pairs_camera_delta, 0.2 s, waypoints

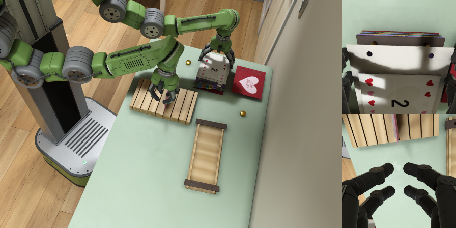R -29 -67 1209, -10 50 86, 92 37 -12, 12, tips 19 -14 147, 18 14 147, -18 14 146, -18 -14 146. L 213 -253 1520, -6 51 86, 96 27 -9, 126, tips 19 76 145, 18 -73 146, -18 -73 146, -18 76 146. Base. Camera 1219, 6 -52 -85

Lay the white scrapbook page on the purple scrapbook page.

R: position x=-1 y=+0 z=+0 rotation rx=-0.1 ry=+0.0 rz=+0.0 grip=-1 index index_x=+0 index_y=+0 index_z=+0 middle middle_x=+0 middle_y=+0 middle_z=+0 ring ring_x=+0 ring_y=+0 ring_z=+0 | L: position x=+1 y=-2 z=+9 rotation rx=+0.2 ry=-0.1 rz=-0.1 grip=-8 thumb thumb_x=+0 thumb_y=-4 thumb_z=+2 index index_x=+0 index_y=+11 index_z=+4 middle middle_x=+0 middle_y=+11 middle_z=+4 ring ring_x=+0 ring_y=-14 ring_z=+5 | base forward=+0 left=+0 turn_left=+0.0
